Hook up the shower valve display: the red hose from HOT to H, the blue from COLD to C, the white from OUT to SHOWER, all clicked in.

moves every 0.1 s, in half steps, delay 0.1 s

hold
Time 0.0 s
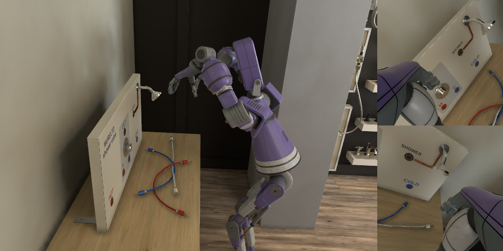C524 R529639697500600500409500542096t515488623i521606624m504606625r487607622e576603757 L500614614500600500591500458096t515512623i521394624m504394625r487393622e556619563

E499502
E497506
E496508
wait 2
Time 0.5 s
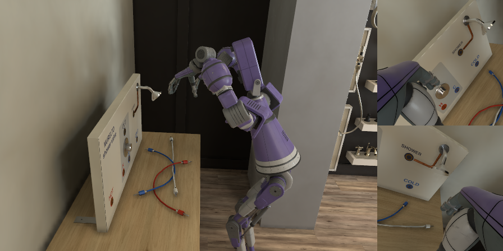C524 R529639697500600500409500542096t515488623i521606624m504606625r487607622e576603757 L500614614500600500591500458096t515512623i521394624m504394625r487393622e556619563

hold
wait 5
Li498500500m500512501r500507501
Li496500500m500543488r500533498
Li495500500m501559464r502562474
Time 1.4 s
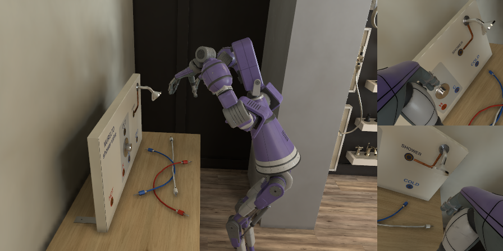C524 R529639697500600500409500542096t515488623i521606624m504606625r487607622e576603757 L500614614500600500591500458096t515512623i520394624m504401626r487397622e556619563

Lm502545454r502556453
Li498500500m502521464r504531450
Lm501505484r502508471
Lm501502493
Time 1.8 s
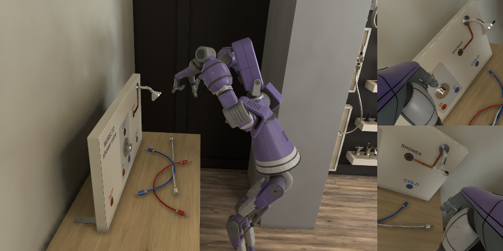C524 R529639697500600500409500542096t515488623i521606624m504606625r487607622e576603757 L500614614500600500591500458072t515512623i516396624m506455582r490459579e556619563

Lm500500496r500500495
Rm500499500 Lm500500497
Ri498500500m500488501r500494501
Ri496500500m500457488r500467498
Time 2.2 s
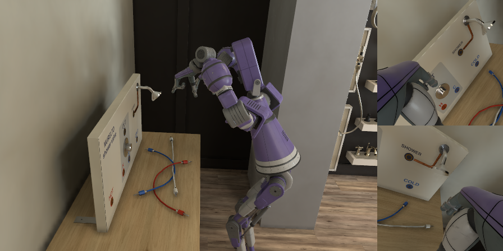C524 R529639697500600500409500542096t515488623i521606624m504606625r487607622e576603757 L500614614500600500591500458072t515512623i516395624m506456575r490460567e556619563

Ri495500500m502442464r502438474
Rm502455454r502444453
Ri498500500m502479464r504469449
Rm501495484r502492471
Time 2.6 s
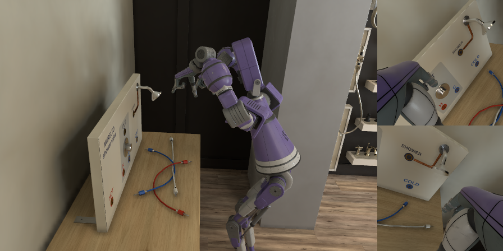C524 R529639697500600500409500542074t515488623i516605624m505549594r488547599e576603757 L500614614500600500591500458072t515512623i516395624m506456575r490460566e556619563

Rm500498493
Rm500499496r500500495
Rt500505501i499495501m500500497 Lt500495501i500504501
Rt500510501i499489501 Lt500490501i499510501
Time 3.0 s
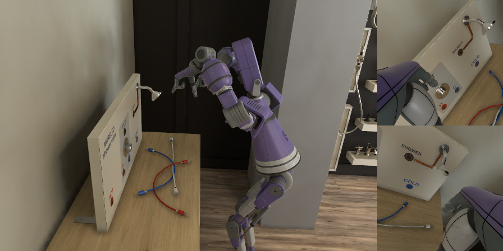C524 R529639697500600500409500542072t515488623i516605624m506543576r490540569e576603757 L500614614500600500591500458072t515512623i516395624m506456575r490460566e556619563

Rt500512501i500488501 Lt500489501i500511501
Rt500513500i500487500 Lt500487500i500513500
Rt500512500i500487500 Lt500488500i500513500
Rt500513500i500487500 Lt500487500i500513500
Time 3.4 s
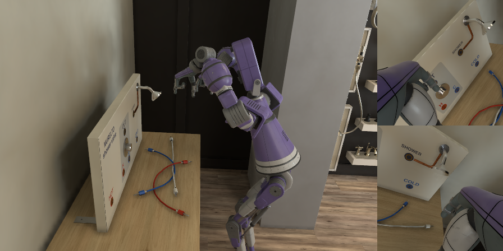C524 R529639697500600500409500542049t515503624i515590625m506544575r490540566e576603757 L500614614500600500591500458050t515498624i515409625m506456575r490460566e556619563

Rt500514500i500487500 Lt500486500i500513500
Rt500512500i500488500 Lt500487500i500512500
Rt500510500i500495500 Lt500490500i500505500
Rt500502500i500495500 Lt500497500i500504500
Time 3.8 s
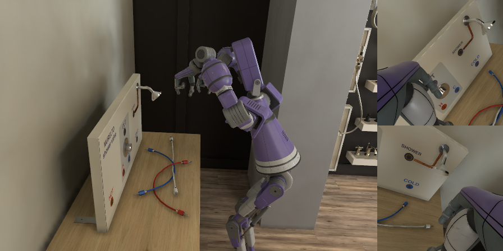C524 R529639697500600500409500542026t515518624i515574625m506544575r490540566e576603757 L500614614500600500591500458026t515482624i515425625m506456575r490460566e556619563

Rt500502500 Lt500499500i500503500
Rt500499500i500499500 Lt500501500i500501500
Rt501513498i502488498m500500498r500500499 Lt501488498i501512498m500500499r500500499
Rt500501500i500499500m500500499r500500501 Lt500499500i500501500m500500499r500500499
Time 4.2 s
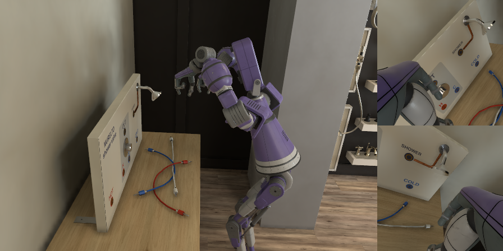C524 R529639697500600500409500542023t515520624i515571625m506544574r490540566e576603757 L500614614500600500591500458023t515480624i515428625m506456575r490460566e556619563

Rt500509499i500492499r500500499 Lt501489498i501510498
Rt499496501i498506501m500500501r500500501 Lt499503501i499496501m500500501r500500501
Lr500500501
Lt499505501i499494501
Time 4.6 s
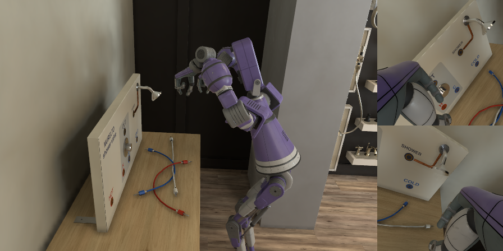C524 R529639697500600500409500542015t515526624i515568625m506543574r490540566e576603757 L500614614500600500591500458013t516473624i516433625m506457574r490460566e556619563

Ri500502500
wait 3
L498504498500498498500
L496510496502496496500
L494520492504494494500
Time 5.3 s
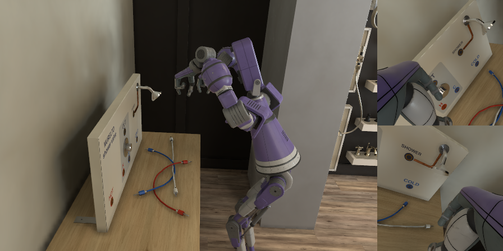C524 R529639697500600500409500542020t515523625i515571625m506544574r490540566e576603757 L500615614500600500591500459019t515477624i515429625m506457575r490460566e556619563

L489530488506490492500e498518492
L487538487507488488500e498522490
L485546487509484486500e496526490
L483556487509482482500e491534488
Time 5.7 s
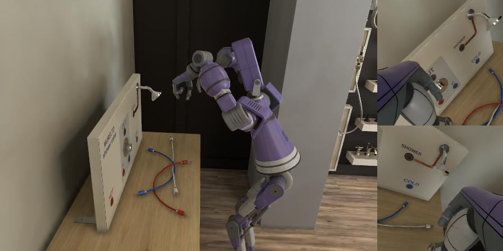C524 R529639697500600500409500542020t515523625i515571625m506544574r490540566e576603757 L499620612506600504593496464019t515477624i515429625m506457575r490460566e555622562

L481566489511482479500e489538488
L482574491511480477500e487542489
L484582497511480473500e486546491
L484590505509480472500e478548495
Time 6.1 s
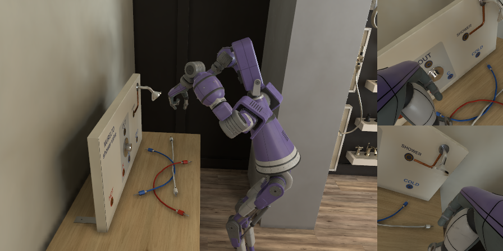C524 R529639697500600500409500542020t515523625i515571625m506544574r490540566e576603757 L496633610519597514596484476019t515477624i515429625m506457575r490460566e553630560

L487598515509480470500e474556497
L489602525507480470500
L494604534504482468500e468554505
L498604546502484468500e461550512
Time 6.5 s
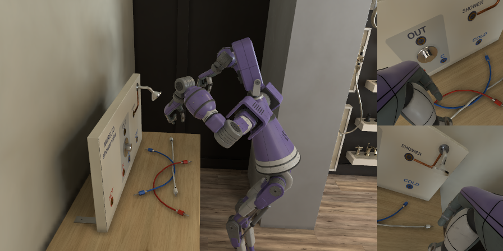C524 R529639697500600500409500542020t515523625i515571625m506544574r490540566e576603757 L493653613537590524593465488019t515477624i515429625m506457575r490460566e548641559

L505602556500486468500e459554516
L507600560497488470500e455554522
L509592562493490472500e453548526
L511582566489494476500e451536532
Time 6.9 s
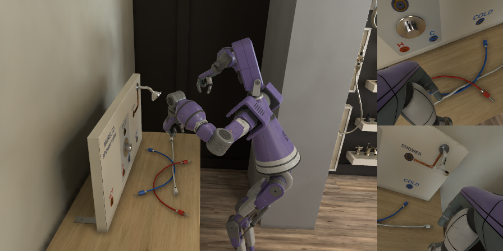C524 R529639697500600500409500542020t515523625i515571625m506544574r490540566e576603757 L495674624554579529583444498019t515477624i515429625m506457575r490460566e540653562

L515580571487496479500e448532538
L521572571483496483500e448524544
L527570569479498485500e450518544
L529564565475500489500e450508548
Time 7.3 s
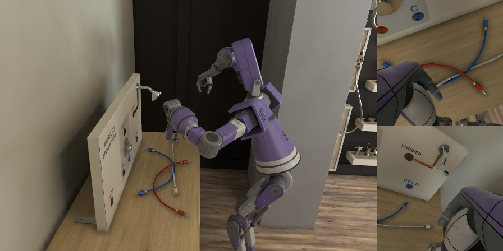C524 R529639697500600500409500542020t515523625i515571625m506544574r490540566e576603757 L498690638565572524573432506019t515477624i515429625m506457575r490460566e529660570

L531562561472500493500e448502554
L531554553470500499500e452494554
L530552543468502503500e456488552
L528546533468502505500e459482556
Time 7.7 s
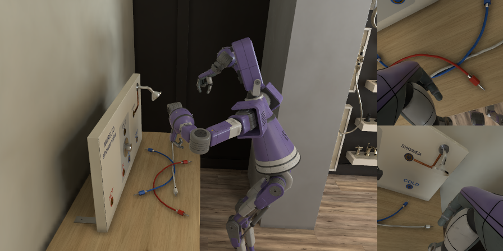C524 R529639697500600500409500542020t515523625i515571625m506544574r490540566e576603757 L504702649568572510570431520019t515477624i515429625m506457575r490460566e519660581

L523540521468502509500e464474554
L517534511469502513500e468470552
L512530503469500517500e472466549
L508526496469500517500e476466547
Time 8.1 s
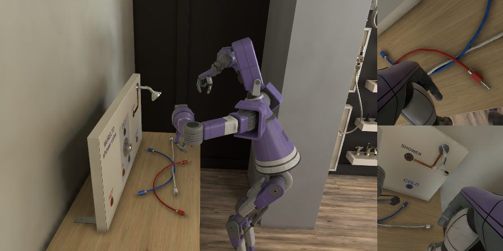C524 R529639697500600500409500542020t515523625i515571625m506544574r490540566e576603757 L509711654564577492574442533019t515477624i515429625m506457575r490460566e511655591

L501518488471500519500e482464543
L499514482473500519500e486464541
L495510480475500521500e490464535
L491506478477500521500e492468532
